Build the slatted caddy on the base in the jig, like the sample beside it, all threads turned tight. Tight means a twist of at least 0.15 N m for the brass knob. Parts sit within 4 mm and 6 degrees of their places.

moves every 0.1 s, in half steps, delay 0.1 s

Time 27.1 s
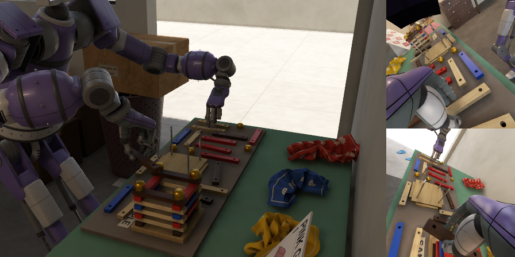C523 R469614480499600499582501558015t515532624i524562625m506562625r490543556e381574443 L519647609501600500534500594028t515475625i524431625m506432625r490460566e461597651

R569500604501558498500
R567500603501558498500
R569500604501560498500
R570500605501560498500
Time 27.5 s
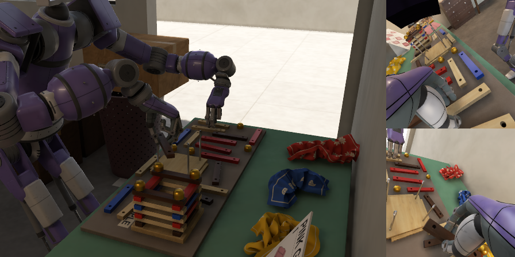C523 R481614500499600500597501523015t515532624i524562625m506562625r490543556e397580447 L519647609501600500534500594028t515475625i524431625m506432625r490460566e461597651

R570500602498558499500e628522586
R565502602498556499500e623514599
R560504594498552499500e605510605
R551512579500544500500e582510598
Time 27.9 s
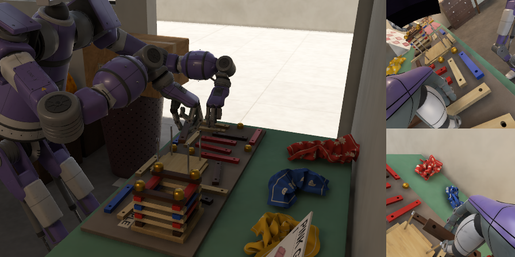C523 R496614521499600500598501482015t515532624i524562625m506562625r490543556e424585465 L519647609500600500535500594028t515475625i524431625m506432625r490460566e461597651

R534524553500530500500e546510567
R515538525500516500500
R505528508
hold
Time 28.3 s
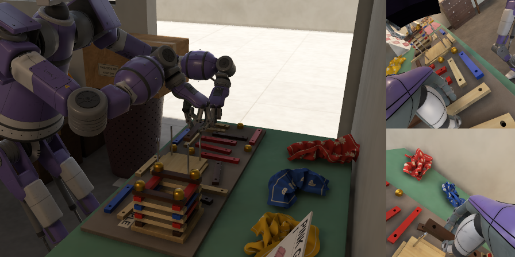C523 R502619531499600500593501463015t515532624i524562625m506562625r490543556e435588480 L519647609501600500534500594028t515475625i524431625m506432625r490460566e461597651

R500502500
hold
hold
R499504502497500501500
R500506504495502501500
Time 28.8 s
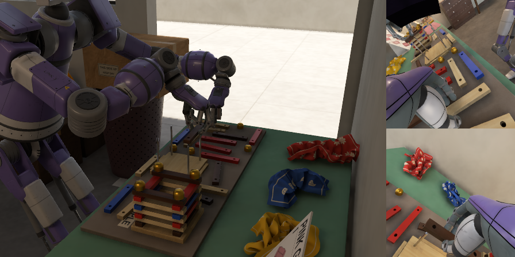C523 R502620531499600500593501463015t515532624i524562625m506562625r490543556e435589481 L519647609500600500534500594028t515475625i524431625m506432625r490460566e461597651

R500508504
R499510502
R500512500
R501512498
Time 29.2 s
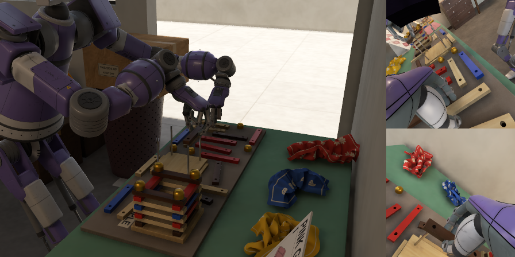C523 R502622532499600498593500462015t515532624i524562625m506562625r490543556e435589482 L519647609500600500534500594028t515475625i524431625m506432625r490460566e461597651

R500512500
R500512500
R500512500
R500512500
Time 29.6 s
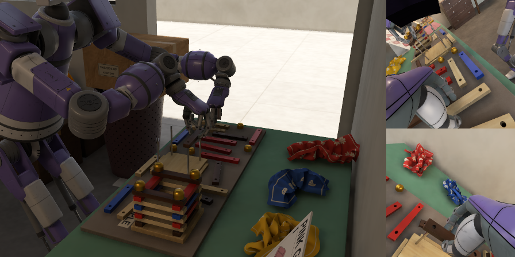C523 R502624532499600498593500462015t515532624i524562625m506562625r490543556e435591482 L519647609500600500534500594028t515475625i524431625m506432625r490460566e461597651

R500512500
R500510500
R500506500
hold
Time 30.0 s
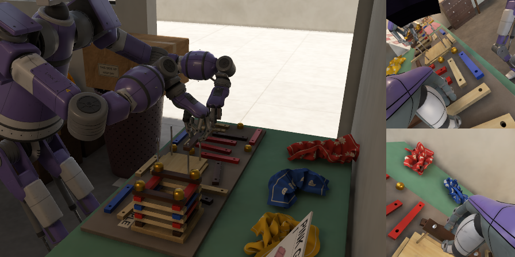C523 R502627532499600498593500462015t515532624i524562625m506562625r490543556e434592482 L519647609500600500534500594028t515475625i524431625m506432625r490460566e461597651

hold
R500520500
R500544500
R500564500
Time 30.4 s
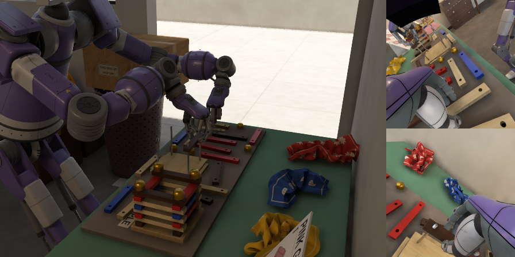C523 R502630532499600498593500462015t515532624i524562625m506562625r490543556e433594483 L519647609501600500534500594028t515475625i524431625m506432625r490460566e461597651

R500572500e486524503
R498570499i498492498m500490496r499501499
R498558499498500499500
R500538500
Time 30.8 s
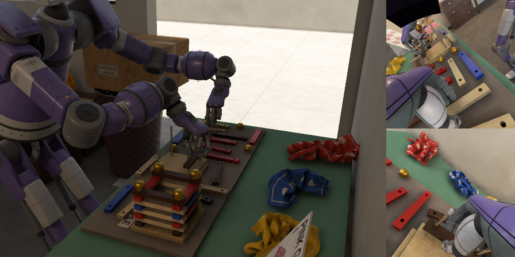C523 R502643531499600498593500462015t515532624i524562625m506562625r490543556e431598483 L519647609500600500534500594028t515475625i524431625m506432625r490460566e461597651

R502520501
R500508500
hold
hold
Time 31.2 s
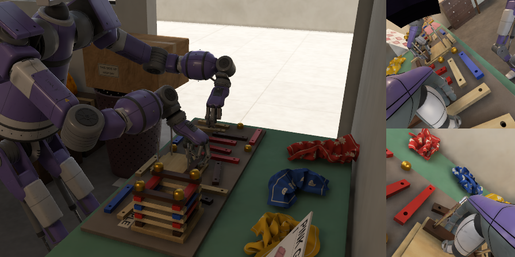C523 R502648532499600497593500462015t515532624i523562625m507562625r489543555e430600484 L519647609501600500534500594028t515475625i524431625m506432625r490460566e461597651

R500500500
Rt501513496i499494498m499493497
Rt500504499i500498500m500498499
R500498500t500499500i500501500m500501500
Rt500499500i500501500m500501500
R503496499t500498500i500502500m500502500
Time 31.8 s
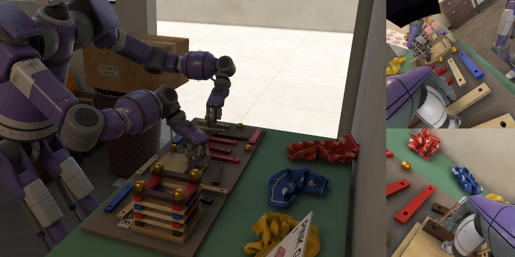C523 R502648532499600497593500462018t515530624i523563625m507563625r489543555e429600484 L519647609500600500534500594028t515475625i524431625m506432625r490460566e461597651

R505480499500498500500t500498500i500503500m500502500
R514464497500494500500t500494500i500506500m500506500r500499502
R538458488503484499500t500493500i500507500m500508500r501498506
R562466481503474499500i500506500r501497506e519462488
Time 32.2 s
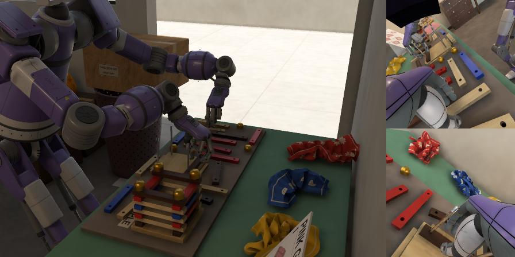C523 R504643531499600497594500466026t515526624i523567625m507567625r489543556e431598484 L519647609501600500534500594028t515475625i524431625m506432625r490460566e461597651

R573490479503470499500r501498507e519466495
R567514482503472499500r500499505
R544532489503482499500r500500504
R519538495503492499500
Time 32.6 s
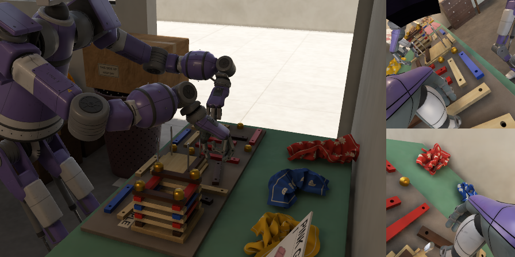C523 R519643527499600500599500486035t515522624i523572625m507572625r490540565e435592484 L519647609500600500534500594028t515475625i524431625m506432625r490460566e461597651

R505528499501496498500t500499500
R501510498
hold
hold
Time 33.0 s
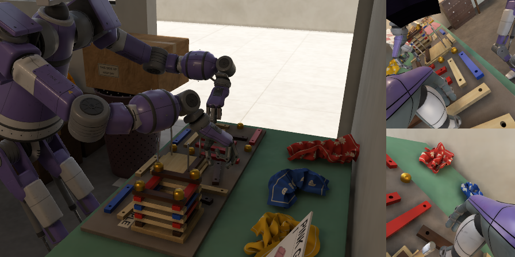C523 R520647526500600500599500488035t515521624i523572625m507572625r490540566e434594485 L519647609500600500534500594028t515475625i524431625m506432625r490460566e461597651

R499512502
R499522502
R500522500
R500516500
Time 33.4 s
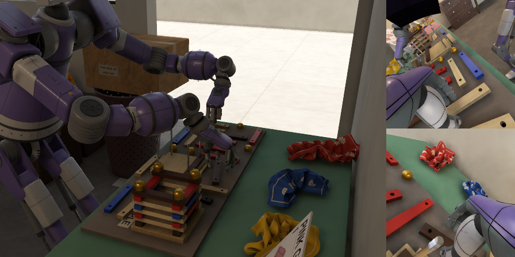C523 R520650527500600500599500488036t515521624i523572625m507572625r490540566e434595485 L519647609500600500534500594028t515475625i524431625m506432625r490460566e461597651

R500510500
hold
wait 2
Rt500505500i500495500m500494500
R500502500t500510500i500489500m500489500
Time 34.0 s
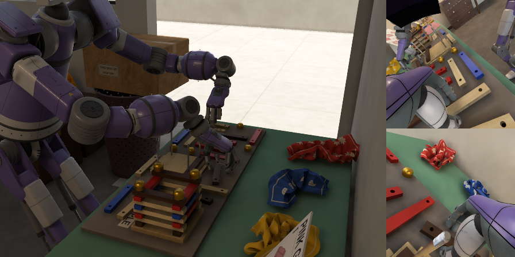C523 R520651527500600500599500488034t515522624i523571625m507571625r490540566e434596486 L519647609500600500534500594028t515475625i524431625m506432625r490460566e461597651

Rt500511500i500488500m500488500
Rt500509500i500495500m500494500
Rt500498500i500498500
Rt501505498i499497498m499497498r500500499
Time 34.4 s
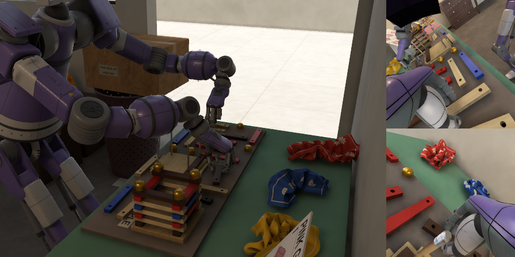C523 R520651527500600500599500488017t515530625i524563626m507562626r490540566e434596486 L519647609500600500534500594028t515475625i524431625m506432625r490460566e461597651

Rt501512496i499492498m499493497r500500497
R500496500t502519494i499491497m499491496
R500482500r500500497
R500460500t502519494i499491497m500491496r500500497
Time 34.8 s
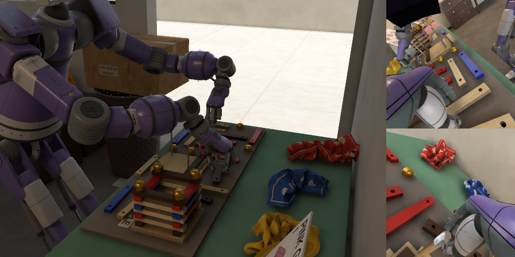C523 R520651527500600500599500488015t515531624i524561625m506561625r490540563e434596486 L519647609500600500534500594028t515475625i524431625m506432625r490460566e461597651

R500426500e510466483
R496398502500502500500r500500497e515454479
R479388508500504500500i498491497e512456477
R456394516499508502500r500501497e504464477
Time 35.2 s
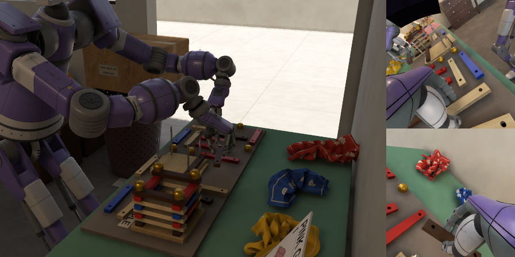C523 R519634527501600500599499486015t515531624i524561625m507561625r490541560e435590482 L519647609500600500534500594028t515475625i524431625m506432625r490460566e461597651

R430416524501512503500e498478480
R406438533501516503500e493492484
R390468537499518502500m499491497r500501498e489510491
R386488539500520500500e490520501
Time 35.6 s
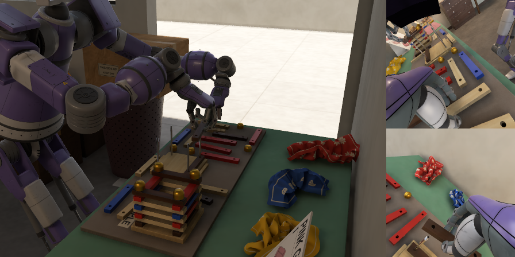C523 R503617533500600500597500477015t515531624i523561625m507561625r490541557e435585478 L519647609500600500534500594028t515475625i524431625m506432625r490460566e461597651

R395500535499520502500e494524510
R406504533499518502500e502512513
R435514524501512503500e505496503
R464522513e507488497
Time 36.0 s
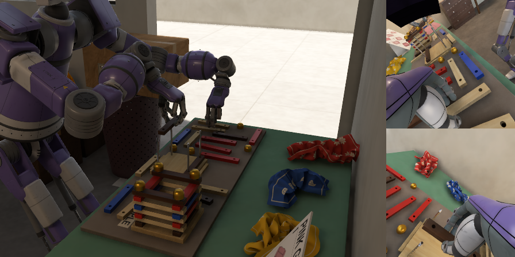C523 R481617540501600500593499464015t515531624i523561625m507560625r490542556e434588479 L519647609500600500534500594028t515475625i524431625m506432625r490460566e461597651

R486518503e504492498
hold
hold
hold
R499502502
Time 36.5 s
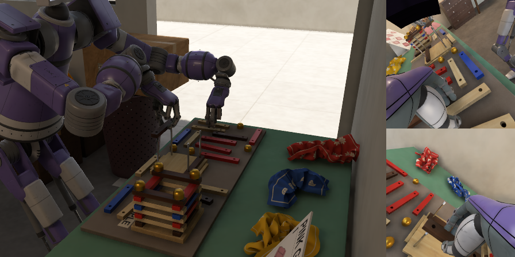C523 R479620540500600500593500463015t515531624i523561625m507560625r490542556e434587478 L519647609500600500534500594028t515475625i524431625m506432625r490460566e461597651

R499504502497496501500
R499508502497494501500
R502510501
R500512500
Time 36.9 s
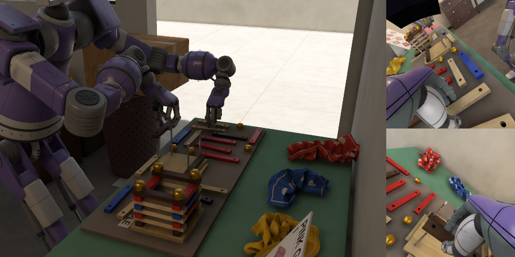C523 R479621541500600499594500466015t515531624i523561625m507560625r490542556e434587478 L519647609500600500534500594028t515475625i524431625m506432625r490460566e461597651

R500510500
R500510500
R500512500
R500512500
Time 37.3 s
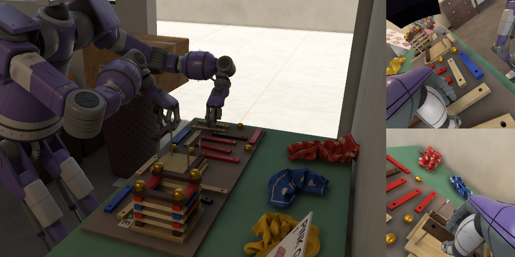C523 R479624541499600499594500466015t515531624i523561625m507560625r490542556e433588478 L519647609500600500534500594028t515475625i524431625m506432625r490460566e461597651

R500512500
R500510500
R500510500
R500508500
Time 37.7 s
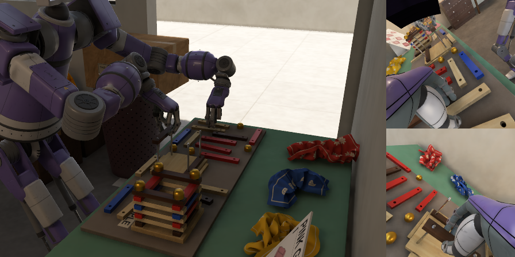C523 R479626541499600499594500466015t515531624i523561625m507560625r490542556e433589478 L519647609500600500534500594028t515475625i524431625m506432625r490460566e461597651

hold
R500502500
hold
hold
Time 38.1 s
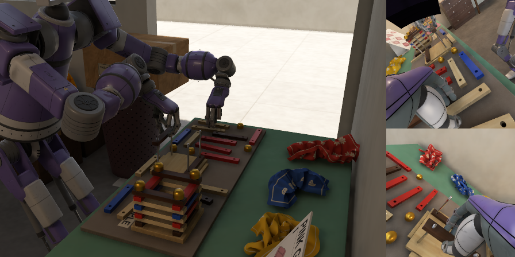C523 R479627541499600499594500466015t515531624i523561625m507560625r490542556e433590478 L519647609500600500534500594028t515475625i524431625m506432625r490460566e461597651

R500520500
R500542500
R500562500e485520498
R500572500
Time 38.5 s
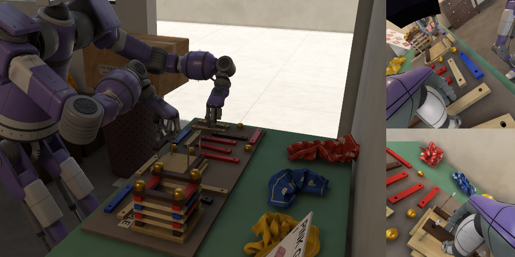C523 R479635541499600499594500466015t515531624i523561625m507560625r490542556e430593478 L519647609501600500534500594028t515475625i524431625m506432625r490460566e461597651

R500570500
R498558499
R498538499
R500520500
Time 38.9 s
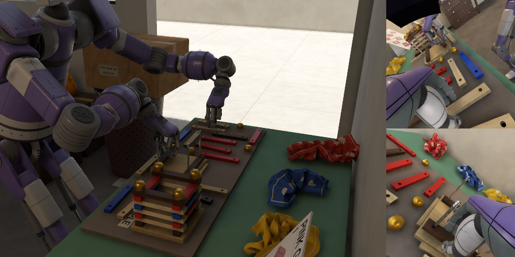C523 R479646540499600499594500466015t515531624i523561625m507560625r490542556e428598479 L519647609500600500534500594028t515475625i524431625m506432625r490460566e461597651

hold
R500502500
hold
hold
Rt501509498i499495499m499495498 L484500500
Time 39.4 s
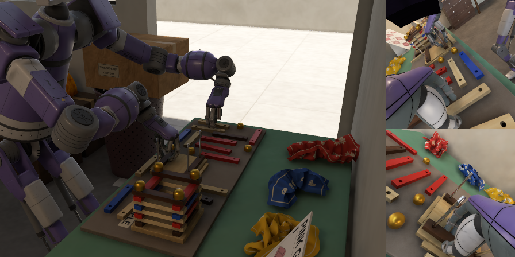C523 R479648541499600499594500466015t515531624i523561625m507560625r490542556e427599479 L519647609500600500534500594028t515475625i524431625m506432625r490460566e461597651

R500498500t500499500i500499500m500499500 L469500500
Ri500501500m500501500 L465500500
R500496500t500499500i500502500m500502500 L468498499
R500478500500498500500t500499500i500502500m500502500 L479498499
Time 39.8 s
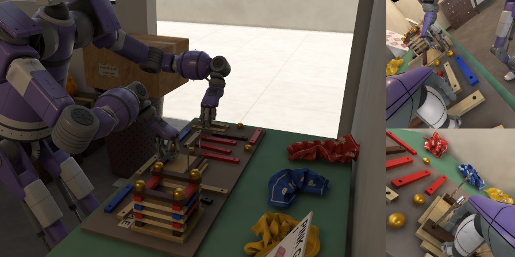C523 R479648540499600499594500466018t515529624i524562626m507562626r490542556e427599479 L513647609501600500534500594028t515475625i524431625m506432625r490460566e457598655

R502454497500496500500t500498500i500503500m500503500e512474491
R509420489500488500500t500496500i500504500m500504500e514452476
R516392477500476500500t500498500i500504500m500505500r500499504e510434459
R524382463499460502500r500498506e497422442
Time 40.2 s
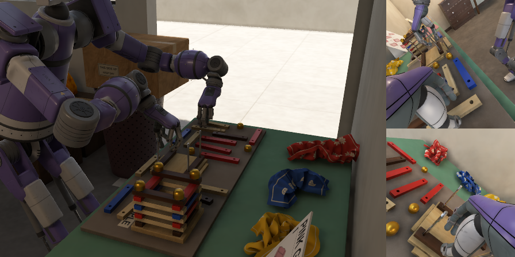C523 R480635539500600499596500472024t515526624i523566626m507566626r490542556e429593476 L511647609501600500534500594028t515475625i524431625m506432625r490460566e455597657

R530390453499446502500r500498506e480420432
R535424449502442501500r500499506e464436435
R536456447502440501500
R537480445502440501500r500500503
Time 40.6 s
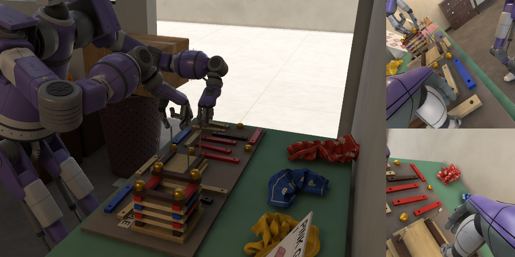C523 R486615529499600499599501511027t515526624i523568626m507568626r490540563e425578463 L511647609500600500534500594028t515475625i524431625m506432625r490460566e455598657

R538492444500438500500r500500502
R538502444500438500500
R537504445501438498500
R537510445503438499500
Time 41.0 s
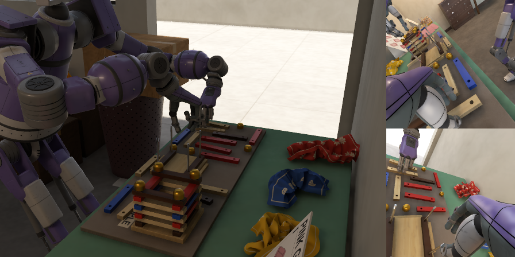C523 R495614517500600499584501554027t515526624i523568626m507568626r490540566e419573456 L511647609501600500534500594028t515475625i524431625m506432625r490460566e455598657

R536524447502440501500
R535558449500440500500
R531594451498444499500
R524616463500456500500
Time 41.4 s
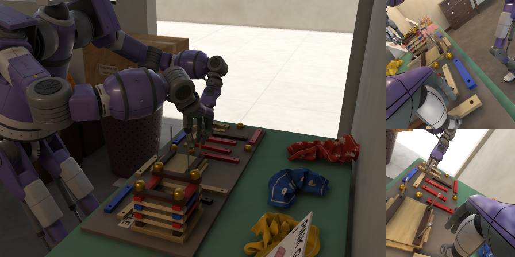C523 R503626505500600500549500587027t515526624i523568626m507568626r490540566e424578462 L511647609501600500534500594028t515475625i524431625m506432625r490460566e455598657

R516616477500472500500
R507592488
R501564494497496498500
R499532497
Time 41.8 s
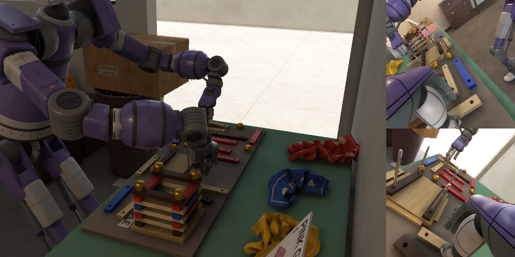C523 R505644502499600501537500593027t515526624i523568626m507568626r490540566e428585469 L511647609501600500534500594028t515475625i524431625m506432625r490460566e455598657

R501510498
hold
R500500500500500500500
L500502500
L500512500
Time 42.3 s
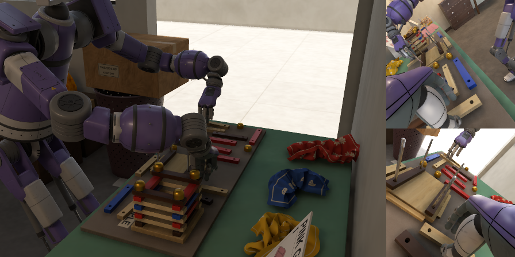C523 R506647501500600500537500593027t515526624i523568626m507568626r490540566e428587470 L511647609500600500534500594028t515475625i524431625m506432625r490460566e455598657

L500522500
L500522500
L500516500
L500510500
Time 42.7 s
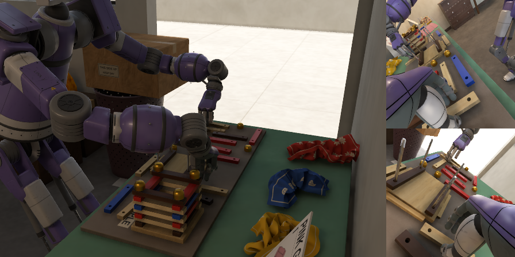C523 R505647501500600500537500593027t515526624i523568626m507568626r490540566e428587470 L511651609500600500534500594028t515475625i524431625m506432625r490460566e455599656

hold
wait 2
Lt500495500i500505500m500505500
L500502500
Lt500495500i500505500m500505500
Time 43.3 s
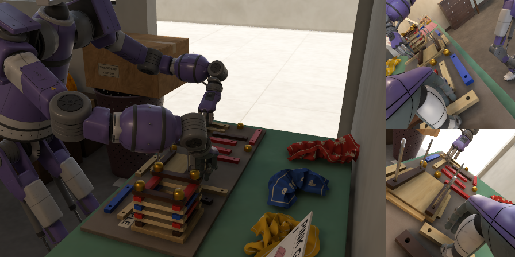C523 R505647501500600500537500593027t515526624i523568626m507568626r490540566e428587470 L511651609500600500534500594027t515474625i524432625m506433625r490460566e455599656

Lt500495500i500505500m500505500
Lt500495500i500505500
L500498500t500496499i500502499m500502499
L500484500t501488496i499504498m500504497r500499498
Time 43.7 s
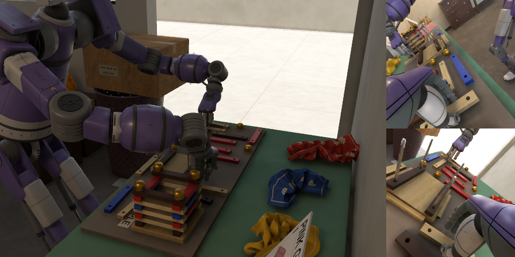C523 R505647501500600500537500593027t515526624i523568626m507568626r490540566e428587470 L511651609501600500534500594017t515470625i524438626m506438626r490460566e455599656

L498462496t502481493i498507497m500507496r500500497
L494434483t502480493i498509497m500509496r500500497
L489412463i499510497m500510496r500500497
L483402443r500500497
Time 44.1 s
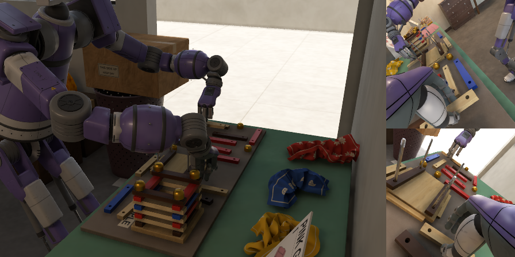C523 R505647501500600500537500593027t515526624i523568626m507568626r490540566e428587470 L510644607501600500534500594015t516468624i523438625m506438625r490460564e456597658

L476412430t501482494r500500497
L472426414499502502500i498510497r500500497
L469442404
L466464393r500499497
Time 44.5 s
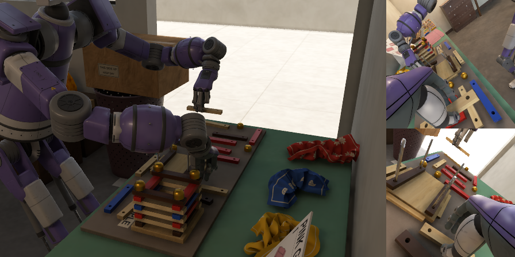C523 R505647501500600500537500593027t515526624i523568626m507568626r490540566e428587470 L506625593501600500535499594015t516468624i524438625m507438625r490460560e460595655

L465484391
L463494387500502500500
L463498387r500499499
L464500388
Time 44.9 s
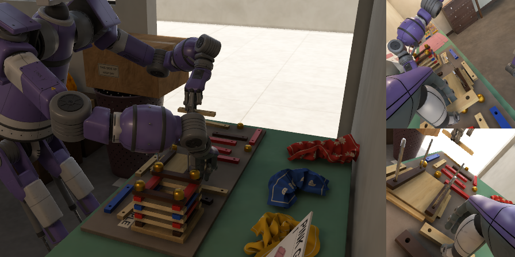C523 R505647501500600500537500593027t515526624i523568626m507568626r490540566e428587470 L497620566500600501536499593015t515468624i524438625m507438625r490459557e468600638

L466500396497502501500
L473500424r499499499
L484500453
L493500477
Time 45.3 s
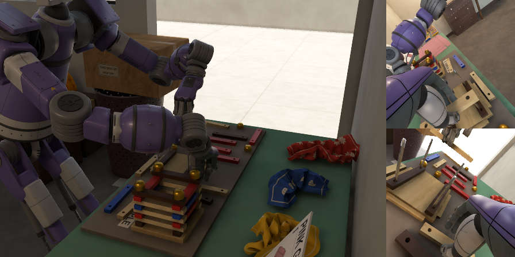C523 R505647501500600500537500593027t515526624i523568626m507568626r490540566e428587470 L491620548500600500537500593015t515468624i524438625m507438625r490458556e471602627

hold
hold
L500500500
hold
R500504500 L500504500
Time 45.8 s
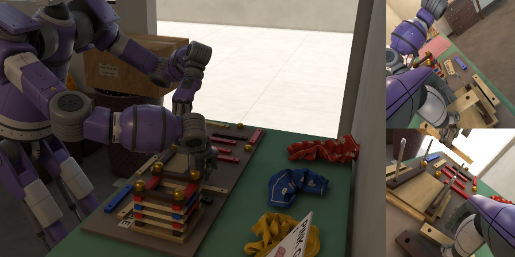C523 R505647501500600500537500593027t515526624i523568626m507568626r490540566e428587470 L490620545500600500537500593015t515468624i524438625m507438625r489457556e471603625

R500508500e502496501 L500506500501502498500
R500510500 L500510500
R500510500 L500510500
R499512502 L499512502
